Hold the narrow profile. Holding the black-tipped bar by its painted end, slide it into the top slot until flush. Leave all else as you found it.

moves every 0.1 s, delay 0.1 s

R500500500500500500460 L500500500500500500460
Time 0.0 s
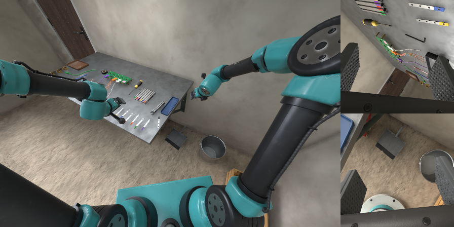C550 R543633396497584555599494515094 L419626367503569572420545460094

R497500503503494497460 L502501501500500500460
R493500507507484493460 L506501503499499501460
R488500510511473488467 L510502505498499502460
R485499513514465485500 L512503506497499502460
R483498513515462484500 L512504507496499503463
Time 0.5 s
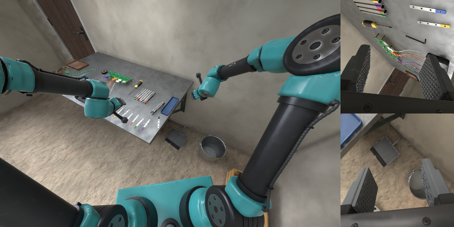C550 R540634399490577563588478542056 L422627368501570571420543458063

R483498512514462484500 L513503507496499503500
R486499510512466486500 L512503506497499502500
R490499507509473489500 L509502505497500502500
R492499505507478491500 L507502503497500501500
R493500505506480492500 L506503503497500501500
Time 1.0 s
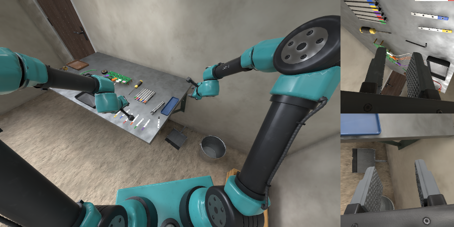C550 R532633405467568566540447575046 L428628371496575566418536455030

R492500506506478491500 L508503504497500502500
R489500507508470487500 L511503506496500502500
R487500508510462483500 L513504507494500503500
R487501508511459481500 L515506507492501503500
R487501507511459480500 L516506507491501503500
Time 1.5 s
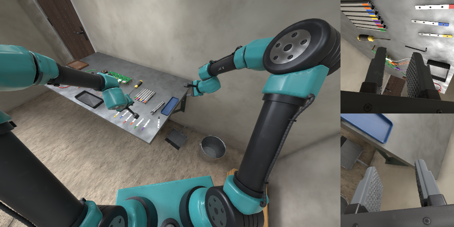C550 R527633408449569552482433571046 L434630374492580559417528452030

R487501507511459480500 L516506508490502503500
R488502508510459481500 L516506508490502502500
R490502508510459481500 L517507508489503502500
R490502508510459481500 L518507508488504502500
R489502509510458482500 L519508509487505501500
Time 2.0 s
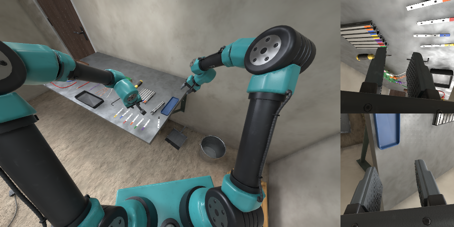C550 R520634413447581524420443515046 L443634378490590543414513451030

R489501509509458483500 L520509509486506501500
R489501509508458484500 L521510509485507500500
R489502510508457485500 L522511510485508499500
R488502511508457488500 L522511510485509498500
R487502512507455491500 L523511510485510498500
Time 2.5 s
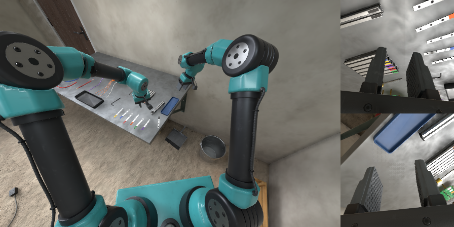C550 R514634418464593501426472439046 L455639383493598517408500461030

R486502512506454493500 L523511509486510497500
R485502513505454496500 L523512509488510497500
R483503514505454500500 L522513509489510497500
R483504514504454504500 L521514509489509497500
R481505513504455507500 L520515507490509497500
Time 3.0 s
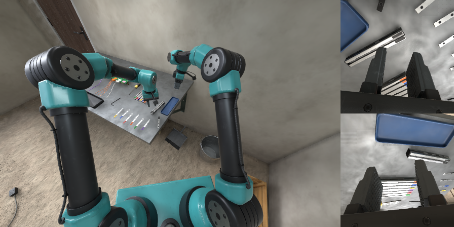C550 R506636425477596486500485401046 L468646388499600493402497480030

R481508512504455509500 L519517506491509497500
R482510509503458510500 L516518504492508497500
R485512506502463510500 L513518501492507498500
R489512502500471509500 L508515498494506499500
R494510499499480507500 L505511498496504499500
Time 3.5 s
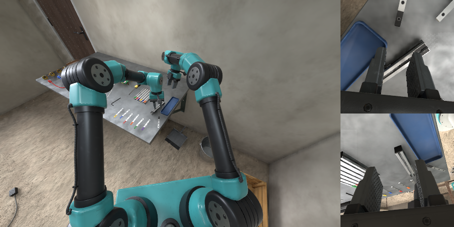C550 R496640430477593473571497429046 L476655390500597477400499495030

R498505499499490503500 L502505499
R500502500
L499500500500500500500
hold
L500502496
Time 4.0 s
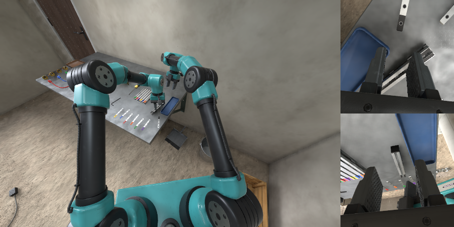C550 R495642430477592468580500440046 L477657389501597474400500498030

L500508485500501500500
L499514477
L499519474499501500500
L500520477499502500500
L500518484
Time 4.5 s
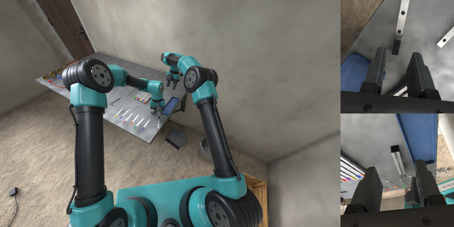C550 R495642430477592468580500439046 L477664379500596474400500499030

L500514491
hold
hold
hold
hold
L500501500
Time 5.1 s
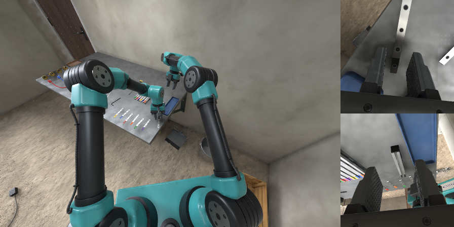C550 R495642430477592469580500439046 L477668376500596473400500500030

L500502501501500500500
L500503501
L500504500
L500504500
hold
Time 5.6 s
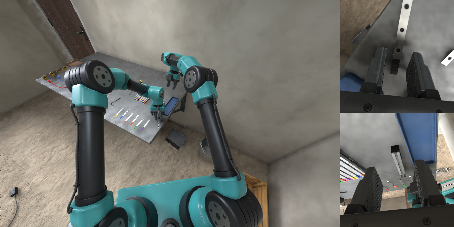C550 R495642430477592469580500439046 L477670376500597474400500500030

L500502500
L500503500
L500500500
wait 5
L500500500500500500470
hold
hold
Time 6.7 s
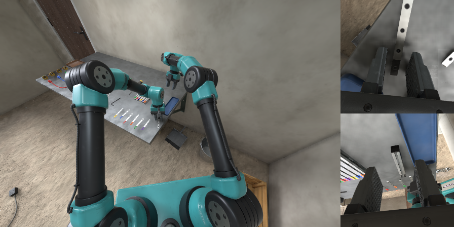C550 R495642430477592469580500439046 L477670376500597474400500500024

hold
hold
hold
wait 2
R493501491 L497488499500494500500
R484503482 L493477497501486500500
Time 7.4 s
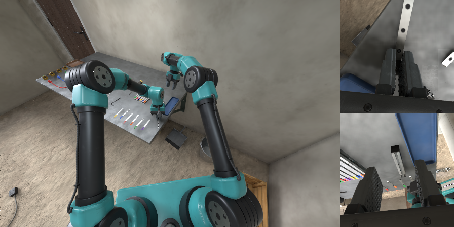C550 R495642430477592469580500439046 L477670376500597474400500500009

R476505474500499500500 L487476495502479502500
R473507470 L483482493502475503500
R471508467500499500500 L483487492502473503500
R472511467 L486492493502473502500
R474514471500499500500 L488496495503473502500
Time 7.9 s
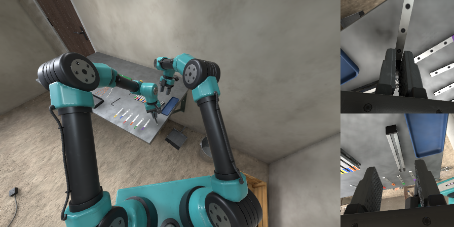C550 R483646415477592468580499440046 L470660373506598479408497461009

R477514474 L489496496503473502500
R484516481 L490498497503473501500
R489514487 L490498497503472501500
R495509494 L491498497502472500500
L491499497502473500500
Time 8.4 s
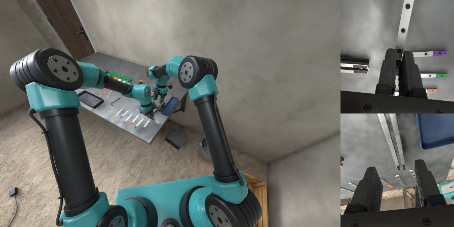C550 R472654403477592468581499441046 L464658371512599489440499420009

L491499497502473499500
R500500500 L491499497502472499500
L491500497501472498500
L491500497501473498500
L490500497501473497500
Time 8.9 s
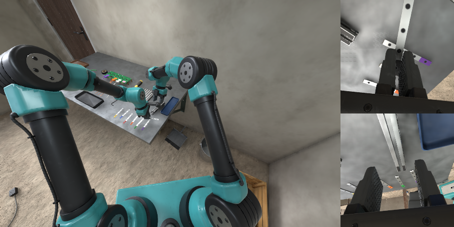C550 R472654402477592468581499441046 L459658370517599500489502401009

L490500497501473497500
L488501497500472496500
L488502496500472496500
L485503496500473496500
L483504495500474497500
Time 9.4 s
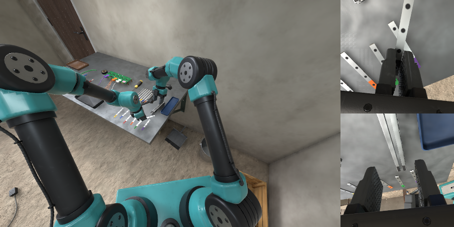C550 R472654402477592468581499441046 L453658368520597511542502409009

L480509496500474498500
L480514498500476499500
L487517503500482500500
L496517506500488500500
L500510505
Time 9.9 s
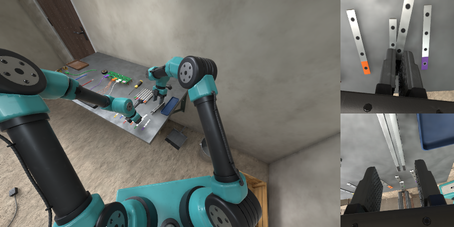C550 R472654402477592468581499441046 L443664367517597520577500436009

L500503502500498500500
hold
hold
R496510494501501501500 L500500500
R491520489
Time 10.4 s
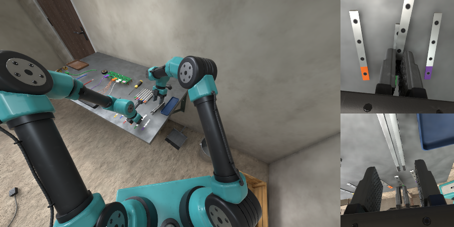C550 R472654402477592468581499441046 L443667368516597521580500441009

R490524487
R492523489
R495519493
R497514496
R499508498
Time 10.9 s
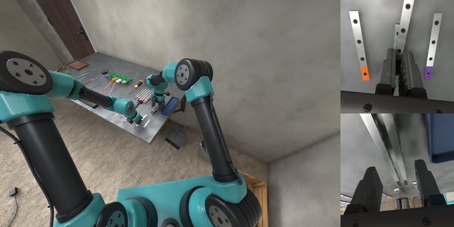C550 R468666397476592469580500440046 L443667368516597521580500441009

hold
R500500500
hold
R500500500500500500460
R500500500500500500460
R500500500500500500460
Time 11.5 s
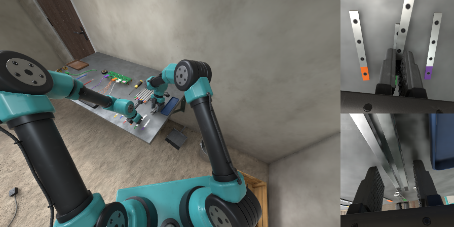C550 R468668396476592469580501440037 L443667368516597521580500441009

R500500500500500500467
hold
hold
hold
hold
L504502499
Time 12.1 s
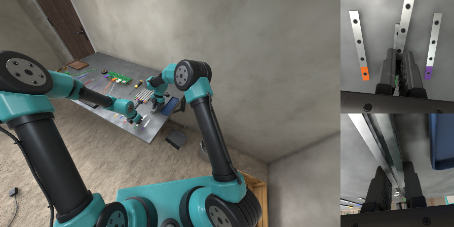C550 R468668396476592469580500440019 L443667368516597521580500440009

L508503499
L508502502
L506500505
L504500504
hold
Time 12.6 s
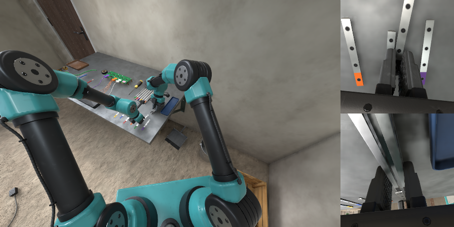C550 R468668396476592469580500440019 L446667369516597521580500440009

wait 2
L501500500
L503500500
L505500500
L505499502
L504499504
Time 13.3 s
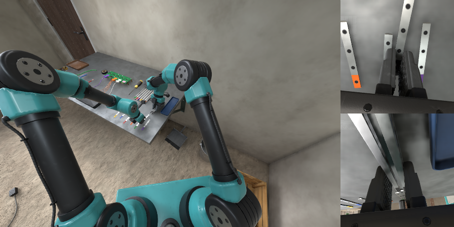C550 R468668396476592469580500440019 L448668369516597521580500441009

L504499504
L504498504
L503498504
L503499504
L503500505
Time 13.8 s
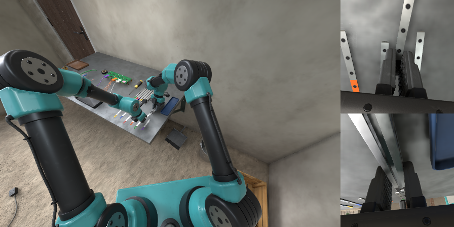C550 R467668396476592469580500440019 L450667372516597521580500441009

L503500504
R500500500 L500500500
hold
hold
hold
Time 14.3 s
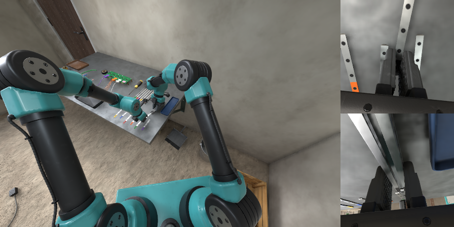C550 R468668397476592469580501440019 L451667372516597521580500441009

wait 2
L499500499
L498500498
L499500498
L499501498
hold
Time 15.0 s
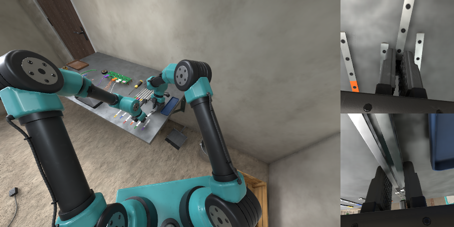C550 R468668397476592469580501440019 L450667372516596521580500441009

hold
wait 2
L501499501
hold
L501499501
L502499502
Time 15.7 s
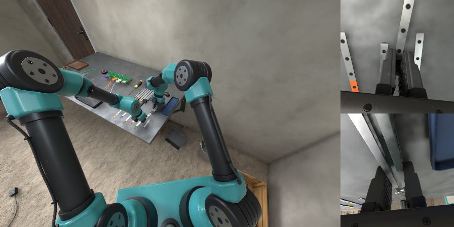C550 R468668397476592469580501440019 L450667372516597521580500441009

L503499503
L504499504
L504499504
L504499504
L503500504
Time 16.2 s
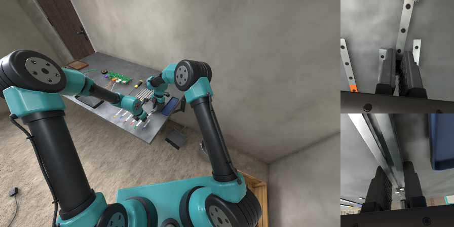C550 R468668397476592469580501440019 L452666373516597521580500441009

L502500503
hold
hold
L506500508
L512500517
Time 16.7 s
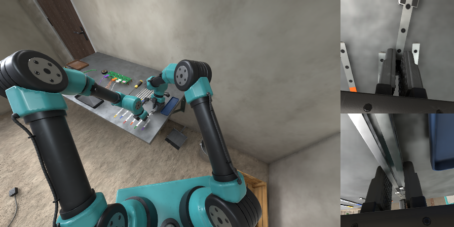C550 R468668397476592469580501440019 L453666375516597521580500441009

L514500520
L513500519
L511500516
L508500511
L505500506
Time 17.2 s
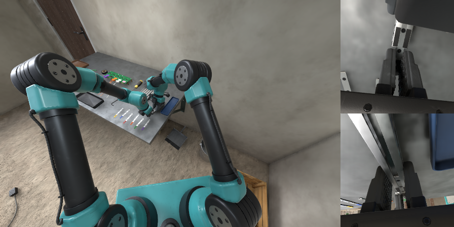C550 R468668397476592469580501440019 L460667384516597521580500440009

hold
hold
hold
L500500500500500500510
L500500500500500500508
hold
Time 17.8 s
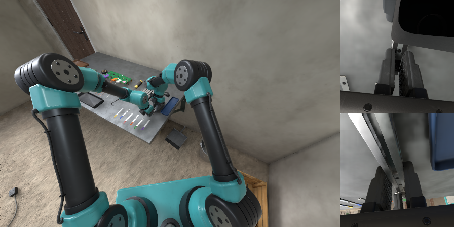C550 R468668397476592469580500440019 L461667385516597521580500440015

hold
L497500496499500501500
L493500490498500502500
L489502486497500502500
L487505483497501502500
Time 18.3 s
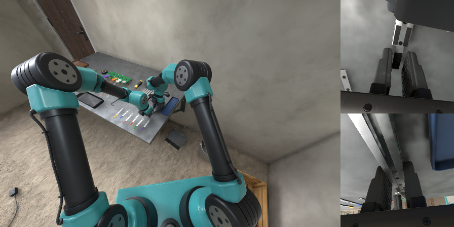C550 R468668397476592469580501440019 L459667382514597519580500440017

L488506483497501502500
L489505485
L492504490499500501500
hold
L500500499
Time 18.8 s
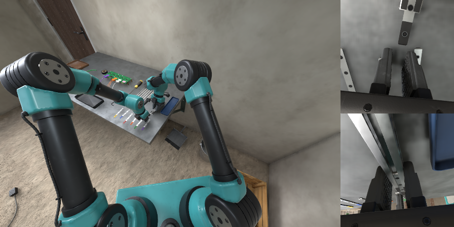C550 R468668397476592469580501440019 L453669375512598516580500440017

hold
hold
L501500501500500500483
L502500503
L503501504
L504500504
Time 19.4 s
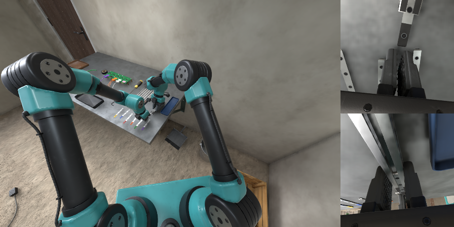C550 R468668397476592469580500440019 L454669376511598515580500440002

L504500504500501500500
L503500505
L503500505
L503500504
L503500504
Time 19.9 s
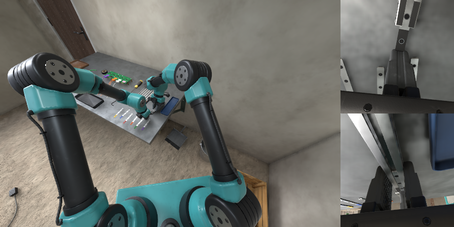C550 R468668397476592469580501440019 L456669378512598515579500439000

L504500505
L504500505
L503500504
L503500504
L503500505
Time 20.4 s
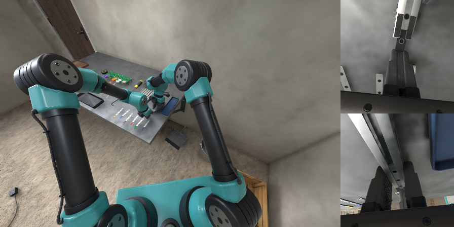C550 R468668397476592469580501440019 L457669381512598515579500439000

L503500505
L504500505
L504500504
L503500503
L502500503
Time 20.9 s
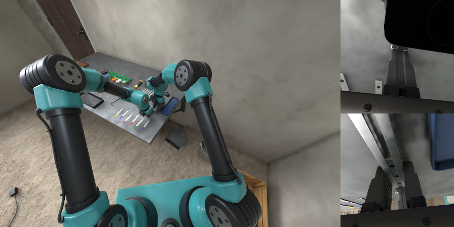C550 R468668397476592469580501440019 L459669383512598515579500439000

L502500503
L502500503
L500500500
R499500499 L499500499
hold
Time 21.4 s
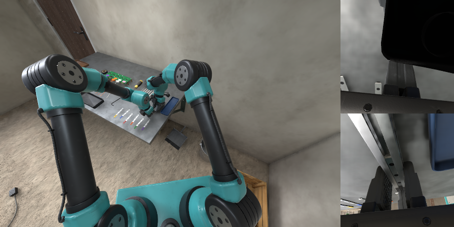C550 R468668397476592469580501440019 L460669384511598515579500439000

hold
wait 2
R500500500500500500529 L495495493502500498540
L490490487504500496540
L489486486506500496540
R501498500 L491484488506500496540
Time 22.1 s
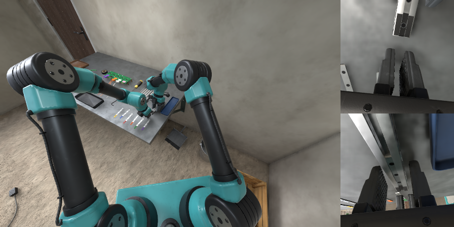C550 R468668397476592469580501440037 L457666380515597519579500439015

R502486502 L492482489505500496540
R503474505 L493482490505500496500
R506469509 L494485493505500496500
R509471511 L496489495503500497500
R509478511 L498494497
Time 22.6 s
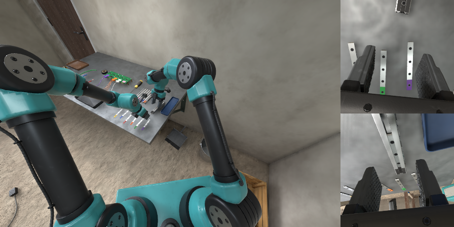C550 R470657400476592469580501440048 L453657375522593529579500439060

R507486509
R504494505
R501498502
hold
R500500500 L500500500501500500500
hold
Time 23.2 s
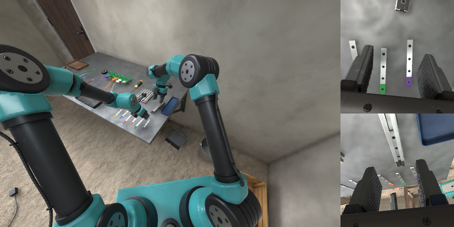C550 R472651403476592469580501440048 L453656375523593529579500439060

hold
hold
hold
hold
hold
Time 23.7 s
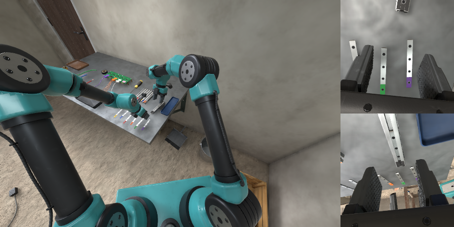C550 R472652403476592469580501440048 L453656375523593530579500439060

hold
hold
hold
hold
hold
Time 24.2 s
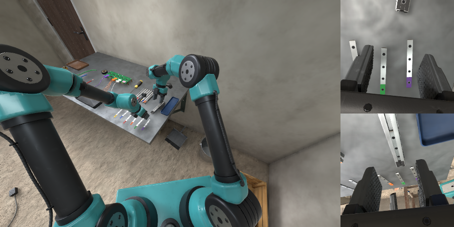C550 R472652403476592469580501440048 L453656375523593530579500439060

done
